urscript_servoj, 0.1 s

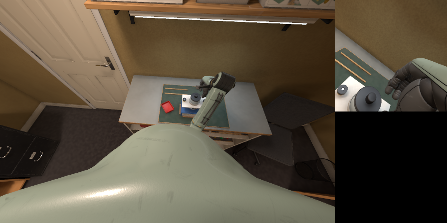R joints 32 22 121 18 -109 -18, 564 -211 283, 0 -1 -100, 100 -5 0, 35, tips 20 29 149, 31 83 150, 8 83 150, -14 48 79. Torso joints 791. Camera 95 3 872, 47 2 -88, 4 -100 0
servoj([0.5536, 0.3867, 2.1109, 0.3060, -1.8999, -0.3182])
rq_move(179)
set_thumb([0.020, 0.029, 0.149])
set_index([0.031, 0.083, 0.150])
set_middle([0.008, 0.083, 0.150])
set_ring([-0.014, 0.048, 0.079])
set_torso([0.791])

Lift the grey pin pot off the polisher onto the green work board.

servoj([0.4904, 0.3639, 2.1237, 0.2697, -1.8774, -0.2787])
rq_move(176)
set_index([0.031, 0.084, 0.150])
